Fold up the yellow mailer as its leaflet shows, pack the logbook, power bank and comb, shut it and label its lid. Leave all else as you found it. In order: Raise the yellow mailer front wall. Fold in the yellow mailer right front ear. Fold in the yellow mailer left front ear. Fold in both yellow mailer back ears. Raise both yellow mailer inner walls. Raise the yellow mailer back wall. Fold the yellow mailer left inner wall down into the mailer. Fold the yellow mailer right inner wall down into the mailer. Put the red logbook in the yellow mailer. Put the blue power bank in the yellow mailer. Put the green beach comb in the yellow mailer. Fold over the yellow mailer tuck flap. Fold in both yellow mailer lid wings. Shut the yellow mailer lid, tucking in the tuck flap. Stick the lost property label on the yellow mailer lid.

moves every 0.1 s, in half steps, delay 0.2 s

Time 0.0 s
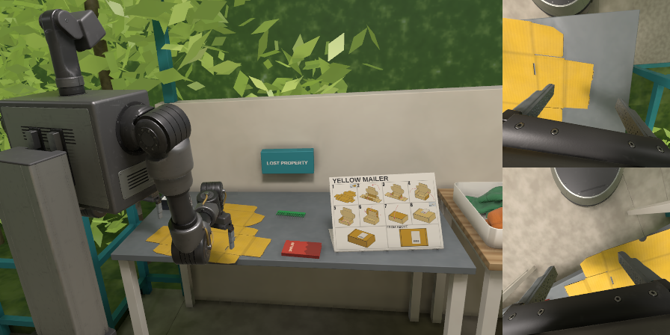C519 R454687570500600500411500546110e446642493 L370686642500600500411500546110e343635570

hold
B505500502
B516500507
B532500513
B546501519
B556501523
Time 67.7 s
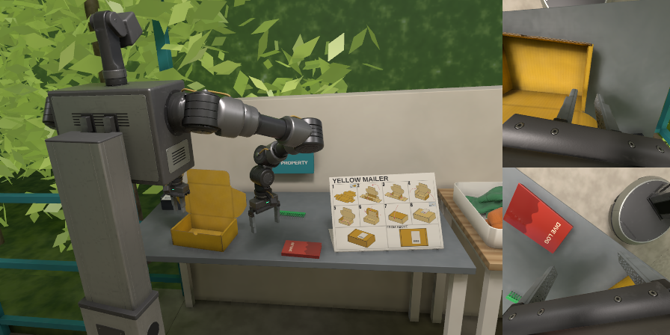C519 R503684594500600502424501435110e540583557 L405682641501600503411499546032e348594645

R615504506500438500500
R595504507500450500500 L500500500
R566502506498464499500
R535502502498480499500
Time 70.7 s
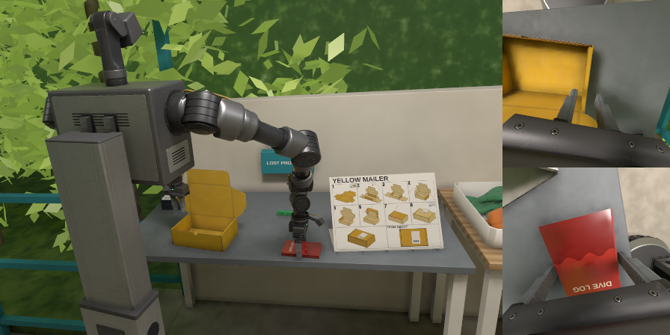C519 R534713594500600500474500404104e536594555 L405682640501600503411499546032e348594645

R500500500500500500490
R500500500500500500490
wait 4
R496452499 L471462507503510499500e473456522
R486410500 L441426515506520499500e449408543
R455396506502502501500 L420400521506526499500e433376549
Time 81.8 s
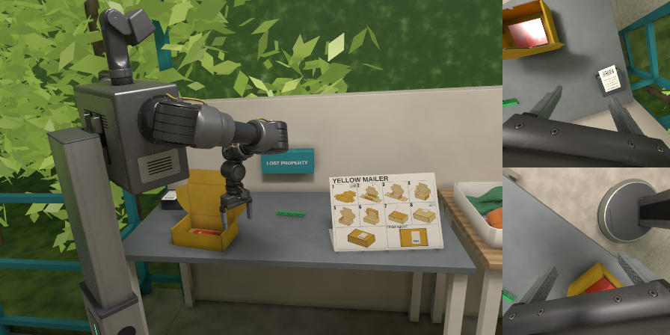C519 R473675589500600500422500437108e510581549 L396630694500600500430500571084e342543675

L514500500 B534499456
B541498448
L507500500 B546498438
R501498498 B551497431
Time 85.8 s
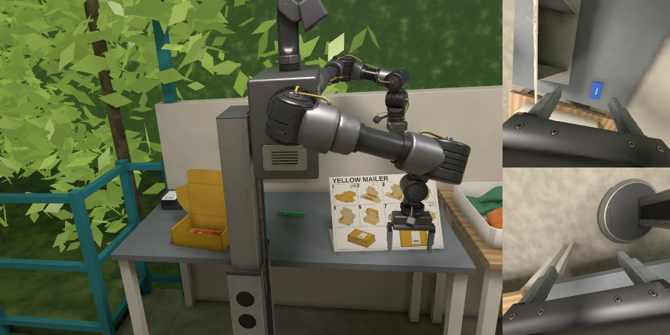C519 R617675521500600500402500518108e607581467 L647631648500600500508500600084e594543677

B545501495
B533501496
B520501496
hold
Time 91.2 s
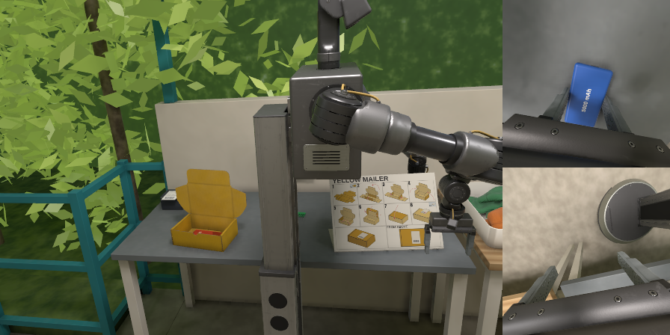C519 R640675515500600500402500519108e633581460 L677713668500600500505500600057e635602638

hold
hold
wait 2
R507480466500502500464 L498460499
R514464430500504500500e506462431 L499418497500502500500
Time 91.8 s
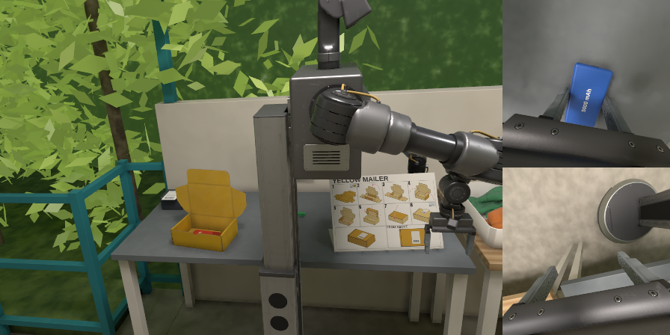C519 R640675515500600500402500519108e633581460 L677713668500600500504500600057e635602638

R520450400500506500500e507436408 L500382483501506498500
R516452395e501436406 L492384456498512499500
R520450390500506500500e492442402 L488384436499516497500
R519452391500506500500 L488392426499518497500
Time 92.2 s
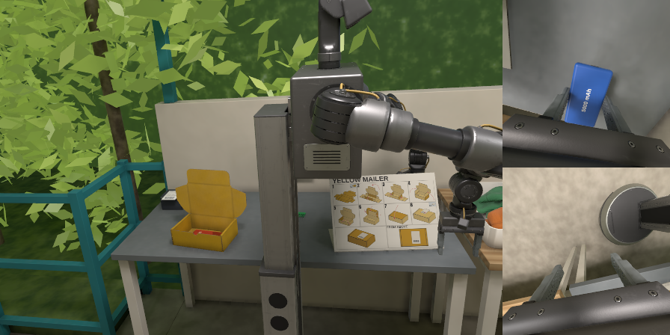C519 R643669502500600500402500522078e634575450 L676698666500600500507500600057e635585652

R522450394500506500500 L488398422499520497500
R521452395500504500500 L488402422499520497500
R522452394500504500500 L488400422499520497500
R519452391500506500500 L488398422499520497500
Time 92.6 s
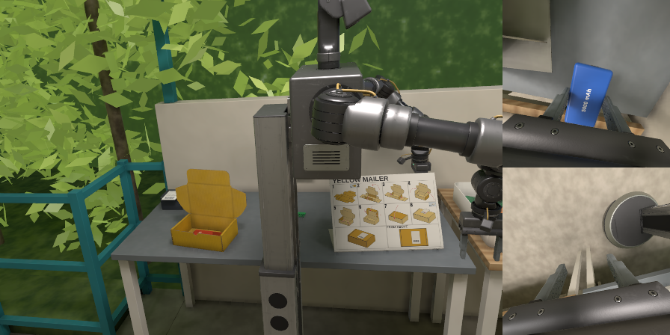C519 R647659481500600500403500525072e631565431 L674678652503600500519499598057e629567664

R520450390500506500500e461452422 L489396424499520497500
R521450391500506500500e458452430 L489394424499518497500
R522452394500506500500e458454437 L489394427499518497500e506454499
R520452393499506502500 L491394428499518497500e512450493
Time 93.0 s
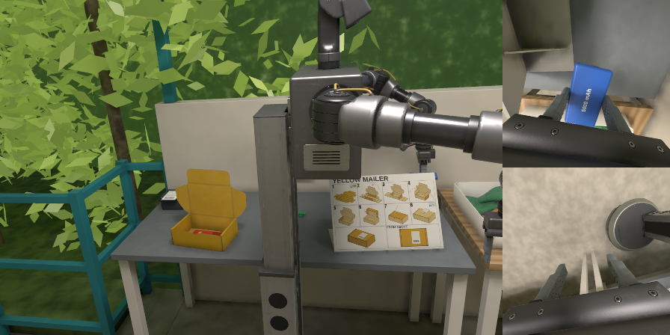C519 R651650460500600500404500529072e623556414 L672658637506600500532499595057e626558668

R520452393500506500500 L491396428499518497500
R520450393500506500500e460452456 L489396427501518498500
R519452394e461448461 L488396426501520498500e528438473
R522450394498504499500e467452470 L489396424501520498500e531416465
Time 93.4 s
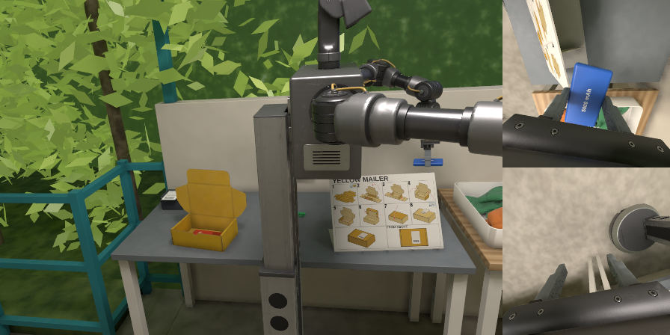C519 R654640439500600501405500533072e615548402 L670638624508600499543498590057e627549668

R518460410498504499500 L488412414499522497500e538412456
R513468431498504499500 L484432399501524496500e547418438
R507482458 L483458384502528497500e561434421
R505492482500502500500 L483480379503530495500e569454409
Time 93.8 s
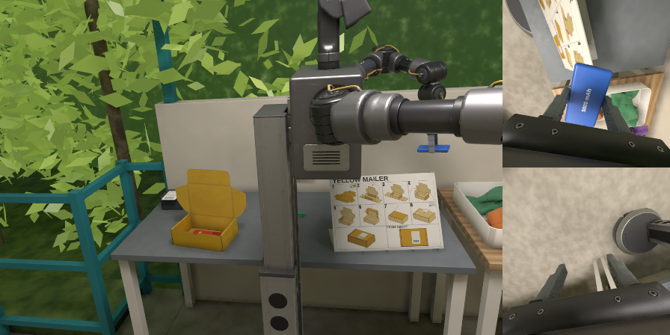C519 R658631420500600500406500535072e608539396 L667619608510599498555496583057e632536662

L484494392501528496500e560474415
L488500419499522497500
L491498453498512499500
R498498503 L495500482
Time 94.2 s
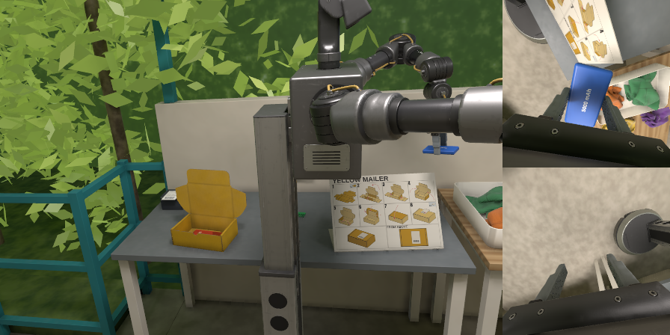C519 R659630416500600501407500536072e606538395 L664615587513599498570492571057e644526646

hold
hold
hold
hold
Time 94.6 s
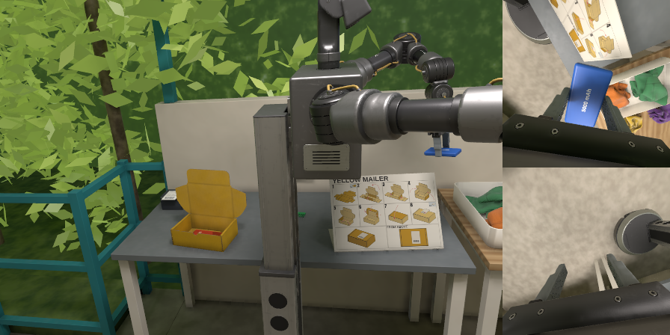C519 R659630417500600500407500536072e606538395 L663616583513599497572493569057e648525641

hold
R498502499
R498504499
hold
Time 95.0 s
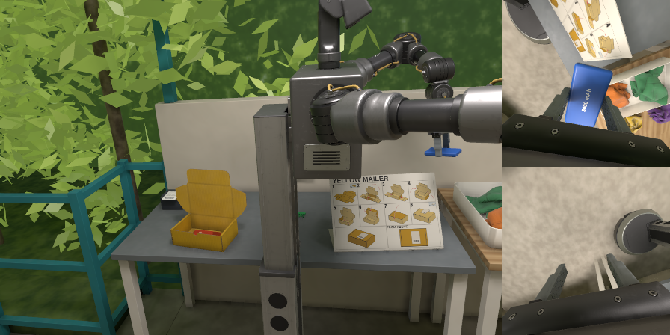C519 R659630417500600500407500536072e606538395 L663616582513599497572493569057e647525641

hold
hold
B498500500
B489500500
B475500500
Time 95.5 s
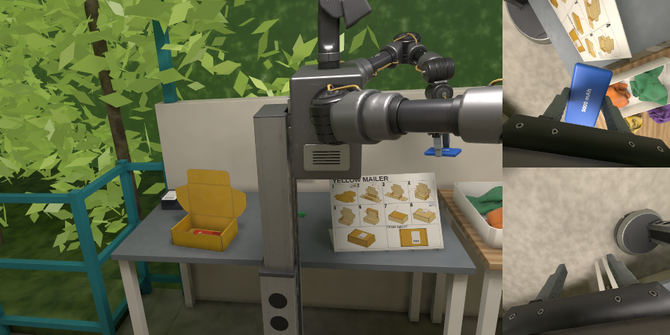C519 R659631416500600500407500536072e606538395 L663616583513599497572493569057e647525641

B460500500
R486492503 B449500500
B441500500
B437500501
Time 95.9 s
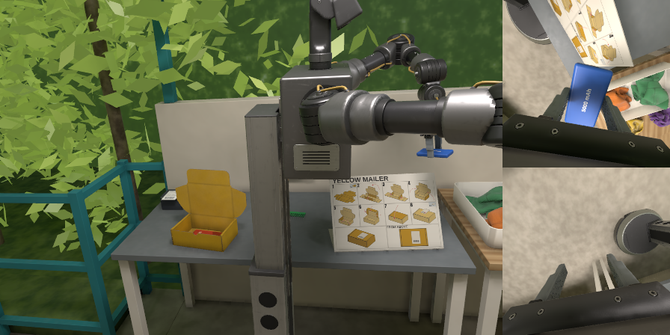C519 R649632418499600500407499536072e597538396 L654616584512599497572493569057e639525642

B437500501
B442500500
B451500500
B463500500
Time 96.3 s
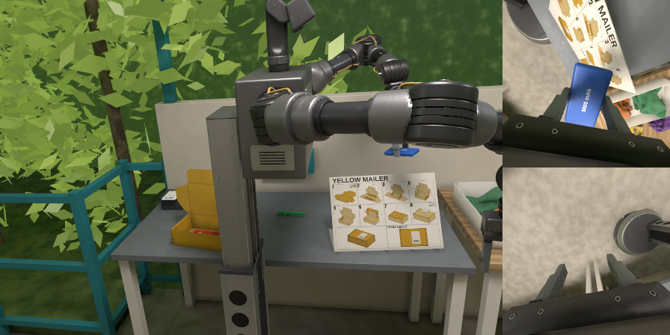C519 R622630424501600500407501536072e573538402 L626615590514599497572492569057e614525648

B478500500
B491500501
L508502498 B495500506
B490500515
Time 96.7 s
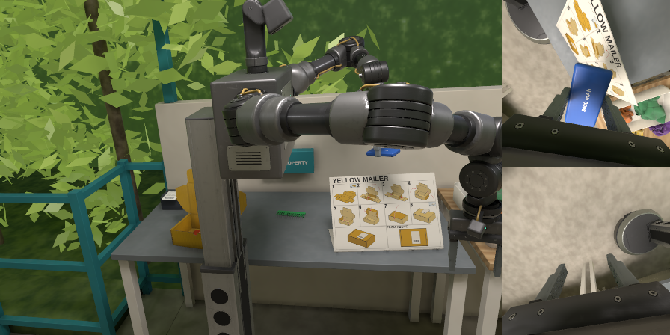C519 R608630427501600500407501536072e557538405 L613615593514599497572492569057e599525651

B482499526
R492490504 L489490505 B475499537
R487484508 B468499546
L485490507499500497500 B463498553
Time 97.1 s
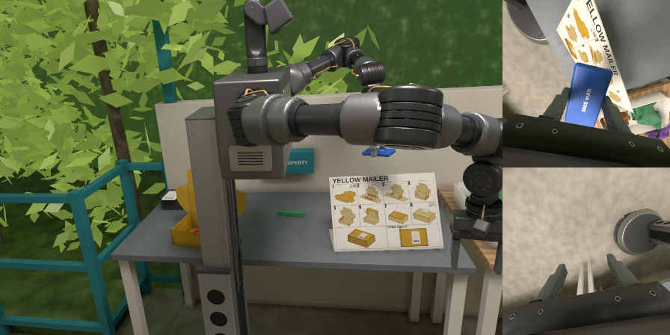C519 R612632433500600501405499531072e559539408 L608616599512599498568493573057e591525655

L493498503 B457497562
R503502499 B454497568
B449497572
R498500499 L498498499 B446496577
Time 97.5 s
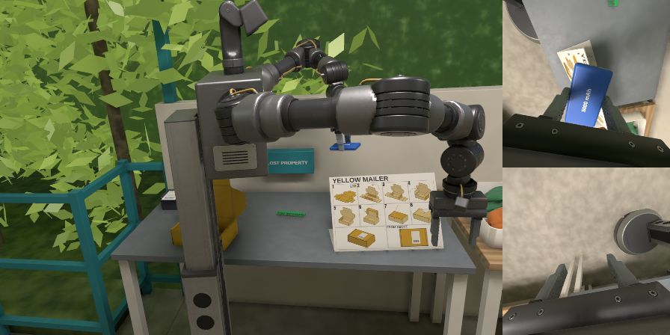C519 R611630457500600500401500516072e564538422 L579615620514599500556492583057e558525671

L493496500 B443495583
R492496502 B442495585
B441495584
B440495584
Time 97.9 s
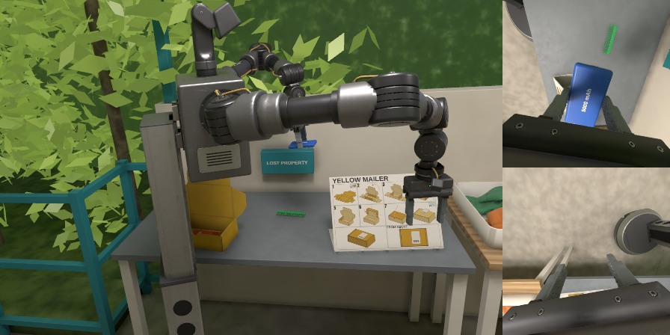C519 R605630489500600500400500493072e567538443 L538615641513599503536492593057e506525685

B441495584
B443495581
B445496578
B448496574
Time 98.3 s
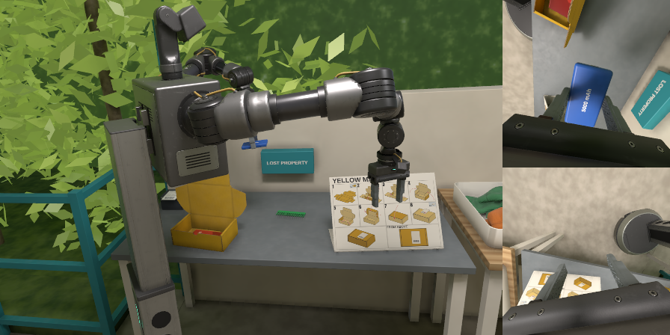C519 R590630520500600500405500469072e564538467 L488615651513599506512492599057e446525687

B453496568
B456497563
R504502498 B461497554
B467498546
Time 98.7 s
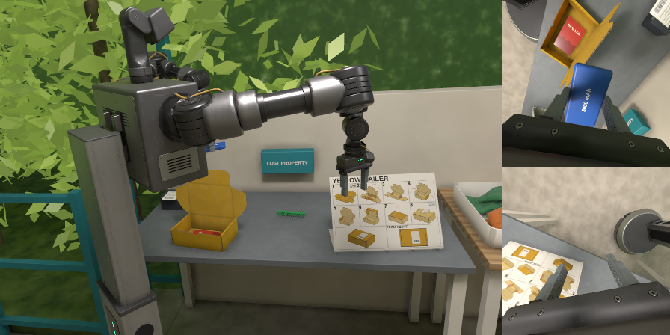C519 R571630544500600500414500450072e557538487 L444615650511599509491492599057e395525676

L506498499 B473498538
R504502498 B480499527
L506500502 B486499519
B494499510
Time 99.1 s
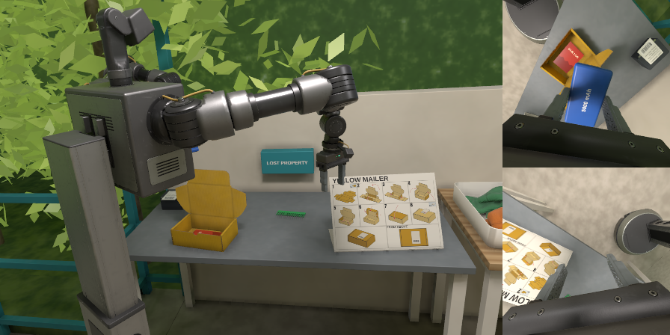C519 R558630555500600500421500439072e550538498 L418615645510599510478492597057e363525663

R506508499 L507506500
hold
hold
hold
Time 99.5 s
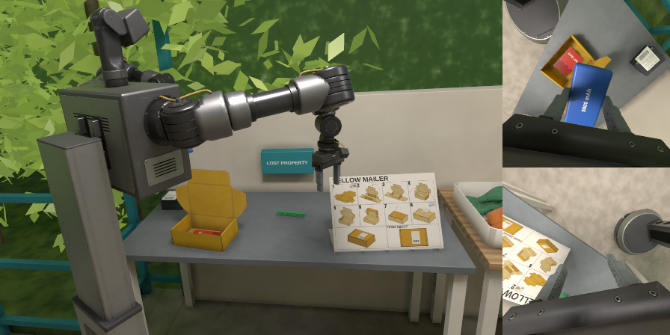C519 R556630556500600500422500438072e548538500 L414615643510599510476492597057e356525659

hold
hold
hold
hold
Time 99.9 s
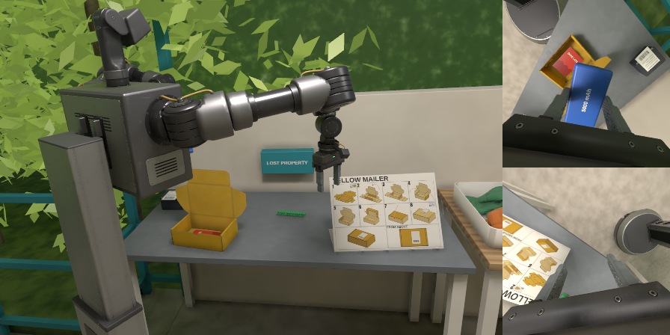C519 R556630557500600500422500437072e549539501 L414616644509599510476492597057e356525659

B500500500
B503500505
B510500516
B520501532
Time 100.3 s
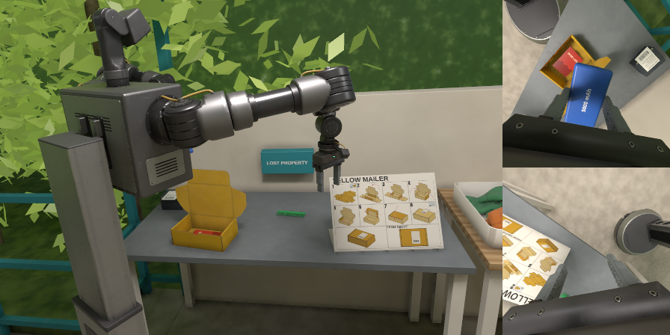C519 R556631557500600500422500437072e549539501 L414616644509599510476492597057e356525659

R500496507 L499496504 B530501550
R501498513 L500500510 B538502565
R500500514 L499502512 B544503574
B549504583
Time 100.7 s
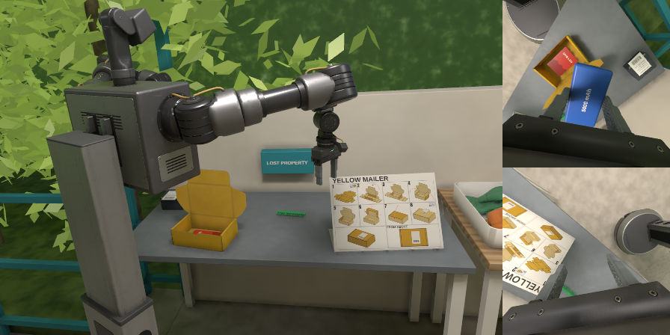C519 R557630576500600501428501431072e554538516 L408614650509599512468492594057e351525661

R496498502 L494500501 B552505585
B551505585
R497498501 B549505579
B545505571
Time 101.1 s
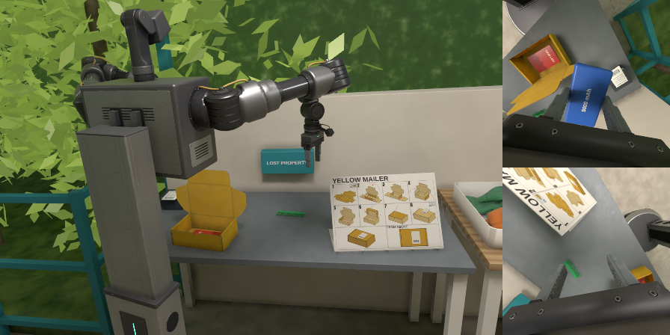C519 R550630627500600500445500417072e560538564 L389615667506599513448492585057e331525664

R499498497 B540504561
B532503548
R503498492 L501496496 B522502532
B512502518
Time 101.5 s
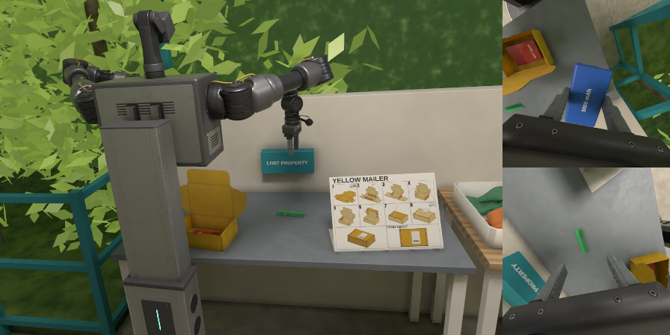C519 R535630670500600500462500408072e557538613 L369615677503599513432493573057e312525662

L506494492
R505502489 L506500492
hold
hold
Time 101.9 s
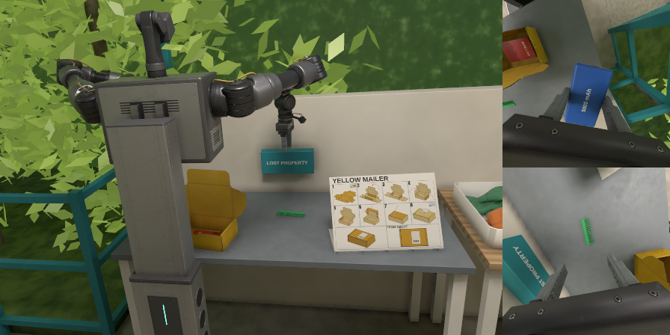C519 R531630679500600500466500406072e554538627 L364615679503599513429493570057e307525661

hold
hold
hold
hold
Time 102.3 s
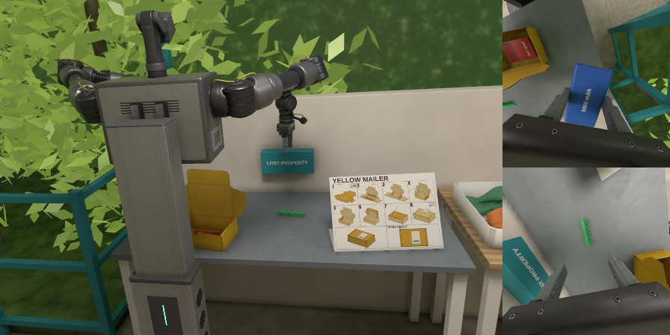C519 R531631678500600500466500406072e554539626 L365616679503599514429492570057e307525662

hold
hold
hold
R497544501 B500500500
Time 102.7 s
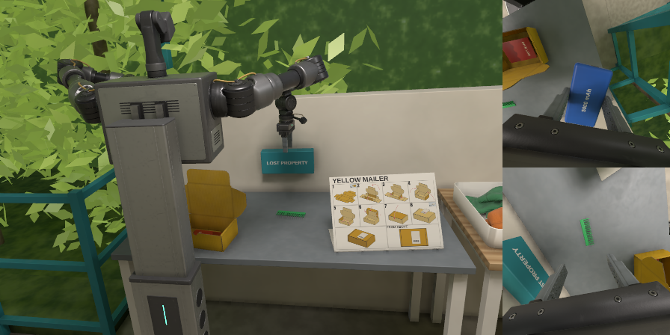C519 R531631678500600500466500406072e554539627 L365616678503599514429492570057e307525662

R497590501
R498626496
R500626500
R498628499500498500500e478578519
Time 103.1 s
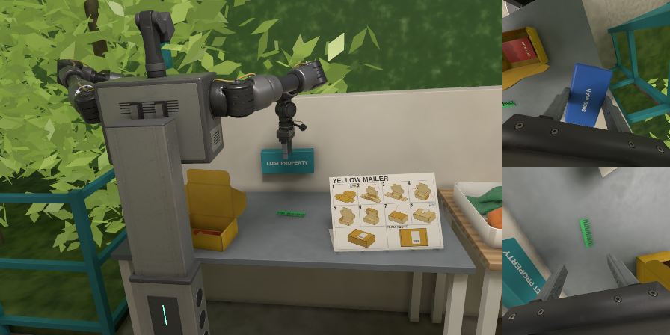C519 R531641678500600500466500406072e554544628 L365616679503599514429492570057e307525662

R498626499e472576520
R496624499e467578516
R497622498e464582514
R496600499
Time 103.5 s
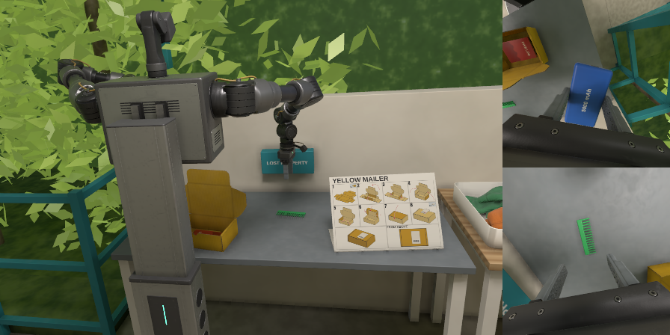C519 R531666678500600499467499406072e550559632 L365616679503599514429492570057e307525662

R498572499
R500538500
hold
hold
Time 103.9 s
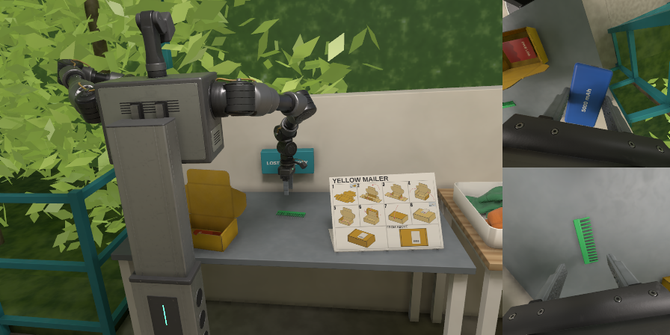C519 R530684678500600499467499406072e543572634 L365616679503599514429492570057e307525662

hold
hold
hold
R500498500
hold
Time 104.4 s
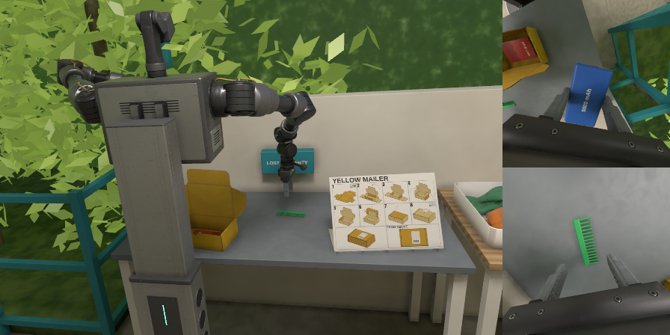C519 R530685678500600500467500406072e543574634 L365616679503599514429492570057e307525662

hold
hold
R502546497
R505592496
R506626492
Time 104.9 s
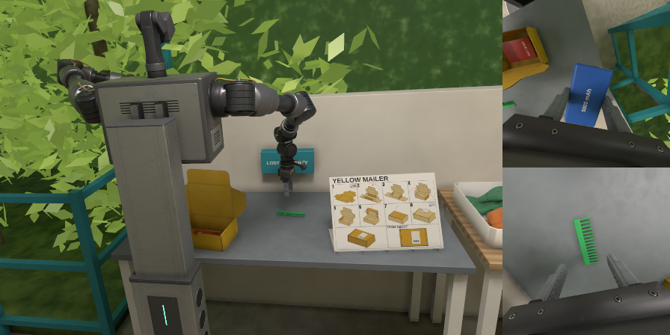C519 R530685678500600500467500406072e543574634 L365616679503599514429492570057e307525662

R504618498501500498500
R502590497
R500554500
R500526500
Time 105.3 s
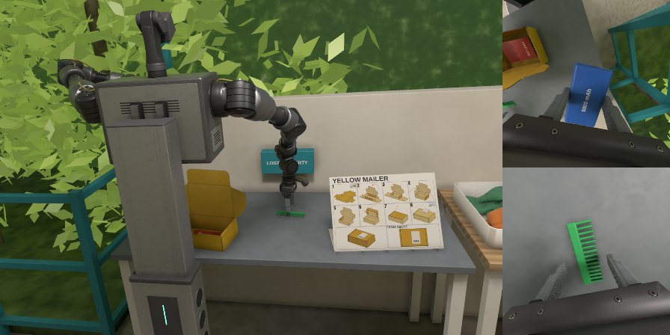C519 R531707677500600499467499406072e532590634 L365616679503599514429492570057e307525662

R498516499
hold
R500504500
hold
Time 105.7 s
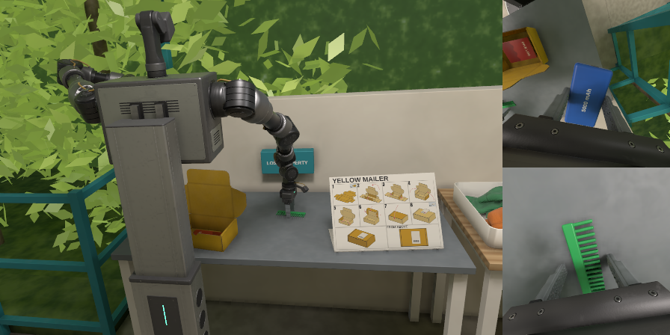C519 R531712677500600500467500406072e525597634 L365616679503599514429492570057e307525662

R500500500500500500460
R500498500500500500460
R500498500500500500460
R500500500500500500460
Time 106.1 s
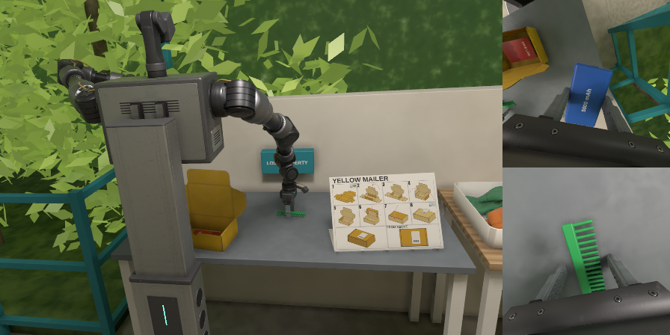C519 R531713677500600500467500406072e525598634 L365616679503599514429492570057e307525662

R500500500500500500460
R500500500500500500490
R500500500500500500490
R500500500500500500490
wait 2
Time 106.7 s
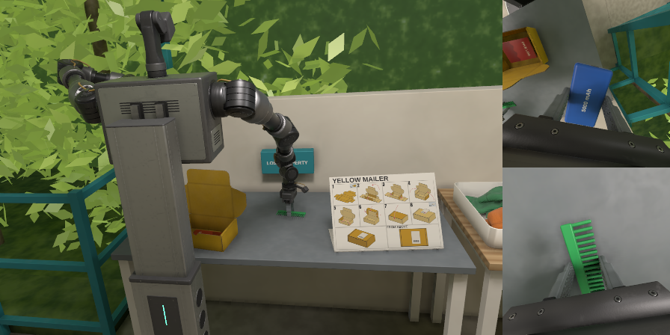C519 R531713677500600500467500406045e525598634 L365616679503599514429492570057e307525662

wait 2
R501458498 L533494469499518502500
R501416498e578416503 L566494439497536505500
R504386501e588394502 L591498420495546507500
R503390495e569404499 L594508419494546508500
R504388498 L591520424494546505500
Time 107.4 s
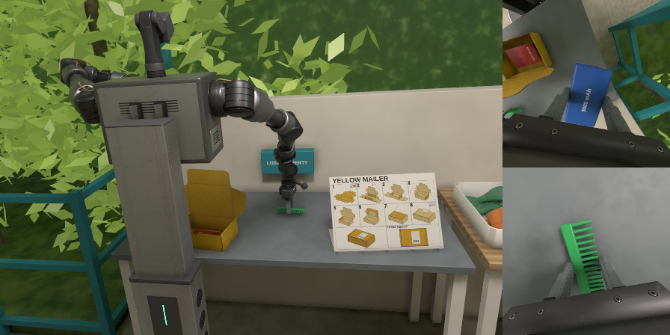C519 R531705678501600500467501406045e532591634 L370615674503599513437492578057e313524665

R500390500 L586532428494546505500
R497410501 L582542433493542503500
R497434501 L582548433494542501500
R501466498 L582552433496542502500e638544522
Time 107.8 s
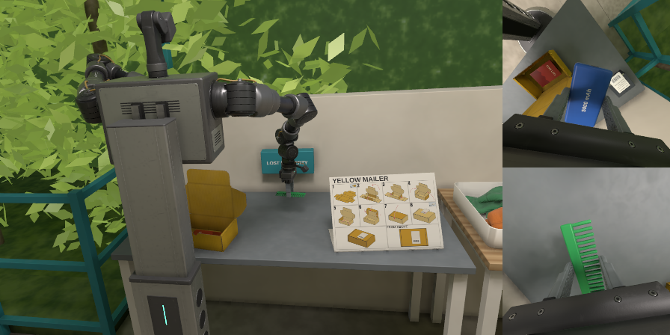C519 R531684677500600500467500406045e544573633 L388619659501600509464492593057e336523674

L582552433495542504500e637546512
L579554431495542504500e633552501
R500500500 L575558430494540501500
L567560427494540501500
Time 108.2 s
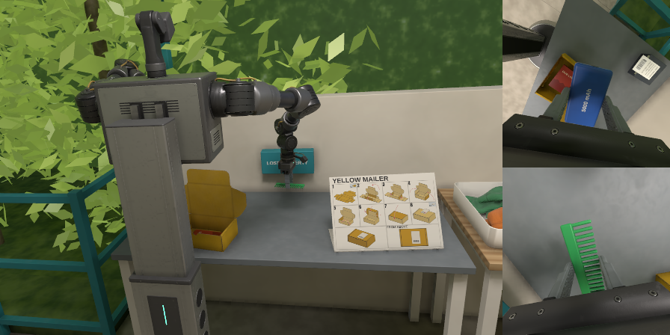C519 R531675677500600500467500406045e547567632 L403628645501600505492495600057e363531678

L561558428496538499500
L552548438497532501500
L538534456497522501500
L520518478
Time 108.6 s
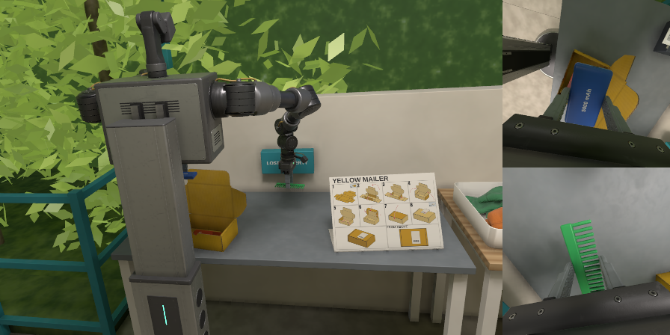C519 R531676677500600500467500406045e547567632 L417640632500600501519499598057e386545675

L506506492500504500500
hold
hold
hold
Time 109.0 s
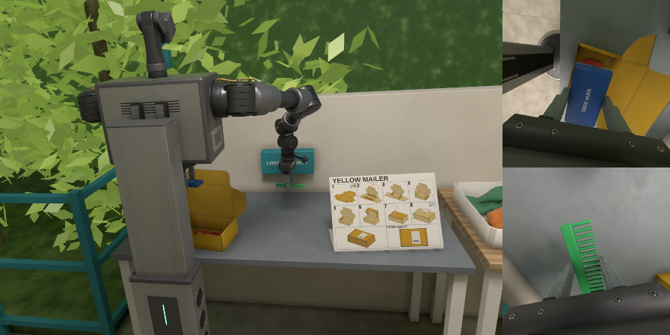C519 R531676677500600500467500406045e547567632 L423645626500600500529500596057e394550673

hold
hold
hold
hold
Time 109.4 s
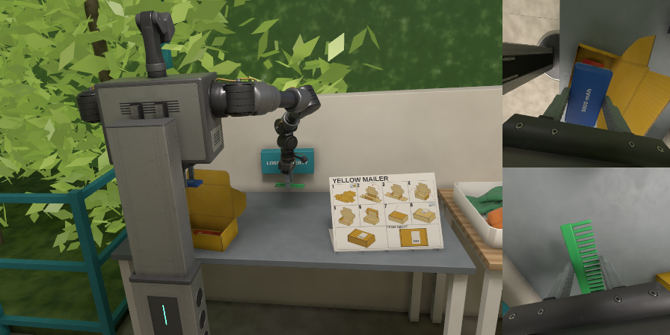C519 R531676677500600500467500406045e547567632 L422645626500600500529500596057e395550672

B499500500
B491500498
R501500498 B477500495
B460500491
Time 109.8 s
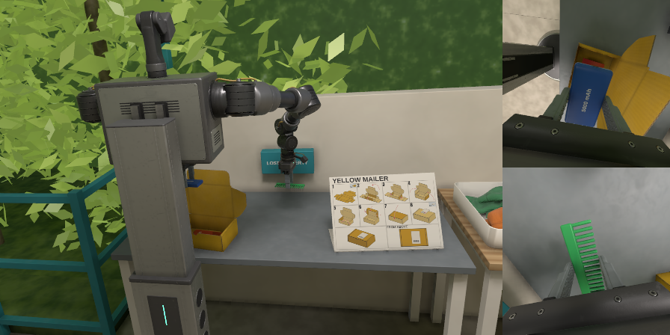C519 R531676677500600500467500406045e547567632 L422645626500600500529500596057e395550672

R499494487503500499500 B448500490
R497490483 B443500488
B444500488
B453500489
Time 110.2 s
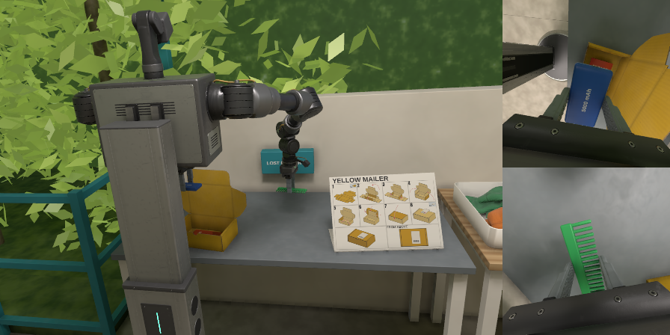C519 R532677662500600499465499406045e547567615 L422645614500600499531501595057e395550659

B466500492
B483500495
hold
hold
